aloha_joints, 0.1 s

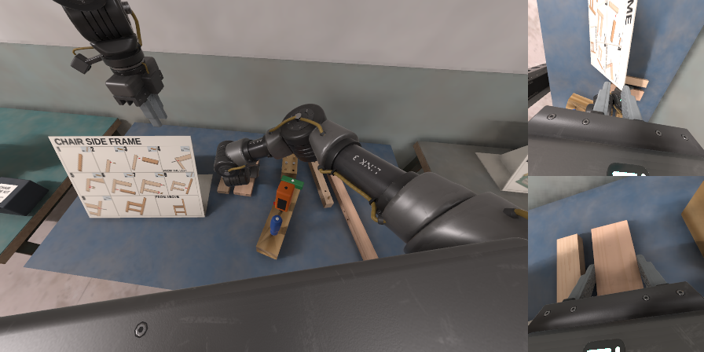R joints 77 -13 -121 67 -70 -46 15, 608 -12 17, 68 -21 -71, -29 -96 0, 70. L joints 128 21 -121 97 -71 33 56, 539 201 349, 0 0 -100, 96 -27 0, 20. Torso joints 734. Base. Camera 121 -10 658, 55 -8 -83, -14 -99 0
[2.238, 0.371, -2.112, 1.691, -1.234, 0.577, 0.977, 0.19, 1.340, -0.224, -2.115, 1.171, -1.214, -0.796, 0.255, 0.63, 0.734, 0.000, 0.000, 0.000]

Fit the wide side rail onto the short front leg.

[2.236, 0.358, -2.102, 1.690, -1.234, 0.579, 0.991, 0.19, 1.347, -0.221, -2.108, 1.181, -1.226, -0.795, 0.263, 0.54, 0.734, 0.000, 0.000, 0.000]
